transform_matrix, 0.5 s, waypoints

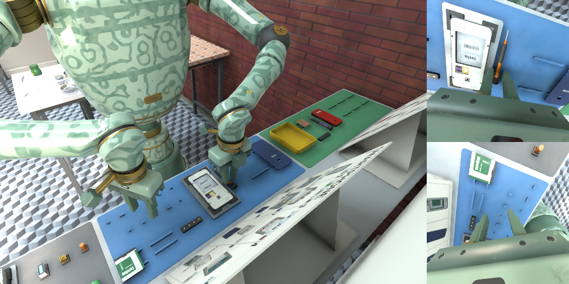R 440 -181 76, 1 0 -100, -85 -53 0, 42. L 450 66 26, 1 0 -100, -3 100 0, 20. Base. Camera 793 -236 542, -62 45 -64, 59 80 -1
right matrix: 0.531 -0.848 0.008 0.440 -0.848 -0.531 -0.004 -0.181 0.008 -0.005 -1.000 0.076; gripper: 0.042
left matrix: -0.999 -0.033 0.005 0.450 -0.033 0.999 0.001 0.066 -0.005 0.001 -1.000 0.026; gripper: 0.020
base: 0.000 0.000 0.000

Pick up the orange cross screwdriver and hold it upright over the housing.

left matrix: -0.999 -0.033 0.006 0.449 -0.033 0.999 0.001 0.066 -0.006 0.001 -1.000 0.019
